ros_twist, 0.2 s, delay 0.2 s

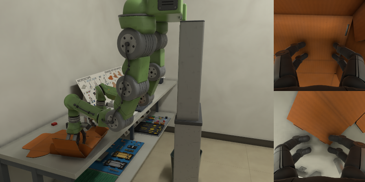R 475 -257 2, 13 7 -99, 75 64 14, 44, tips 19 -30 130, 18 30 131, -18 30 131, -18 -30 131. L 462 55 16, 2 0 -100, -1 100 0, 73, tips 18 44 146, 18 -45 145, -18 -42 146, -18 46 145. Base. Camera -128 992 596, 25 -94 -25, -97 -25 -2

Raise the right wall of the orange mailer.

right_twist: {linear: {x: 0.001, y: 0.035, z: -0.002}, angular: {x: 0.00, y: 0.00, z: 0.00}}
right_gripper: {position: 0.044}
right_thumb: {thumb_x: 0.000, thumb_y: 0.000, thumb_z: 0.000}
right_index: {index_x: 0.000, index_y: 0.000, index_z: 0.000}
right_middle: {middle_x: 0.000, middle_y: 0.000, middle_z: 0.000}
right_ring: {ring_x: 0.000, ring_y: 0.000, ring_z: 0.000}
left_twist: {linear: {x: 0.000, y: 0.000, z: 0.000}, angular: {x: 0.00, y: 0.00, z: 0.00}}
left_gripper: {position: 0.058}
left_thumb: {thumb_x: 0.000, thumb_y: 0.000, thumb_z: 0.000}
left_index: {index_x: 0.000, index_y: 0.000, index_z: 0.000}
left_middle: {middle_x: 0.000, middle_y: -0.006, middle_z: -0.005}
left_ring: {ring_x: 0.000, ring_y: -0.002, ring_z: -0.005}
cmd_vel: {linear: {x: 0.000, y: 0.000}, angular: {z: 0.00}}
